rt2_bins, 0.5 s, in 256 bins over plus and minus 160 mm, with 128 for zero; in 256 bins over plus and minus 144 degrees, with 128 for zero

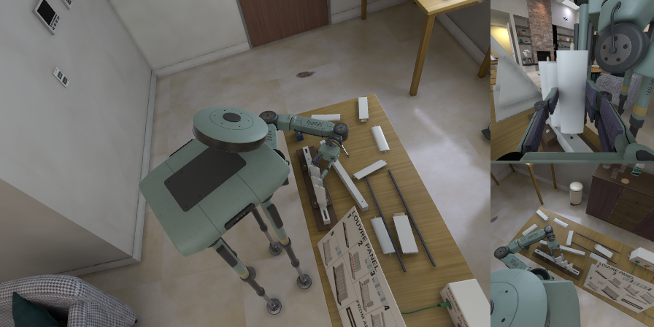R 389 -86 961, -95 -33 -1, -33 95 0, 45. Base. Camera -79 -699 2170, 18 59 -79, 77 -58 -26

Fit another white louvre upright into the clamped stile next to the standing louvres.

0 126 128 127 127 129 128 192 128 128 128
